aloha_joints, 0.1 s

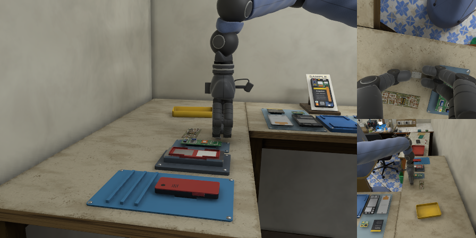R joints 124 49 -121 123 -75 15 62, 637 -291 10, 0 0 -100, -13 99 0, 21, tips 0 -23 158, 15 21 160, -15 21 160. Torso joints 463. Camera 573 552 251, 22 -95 -23, -97 -22 1
[2.157, 0.858, -2.116, 2.143, -1.305, 0.265, 1.088, 0.14, 0.000, -0.023, 0.158, 0.015, 0.021, 0.160, -0.015, 0.021, 0.160, 0.463]

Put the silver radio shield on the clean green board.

[2.151, 0.858, -2.117, 2.143, -1.302, 0.259, 1.089, 0.14, 0.000, -0.023, 0.158, 0.015, 0.021, 0.160, -0.015, 0.021, 0.160, 0.463]
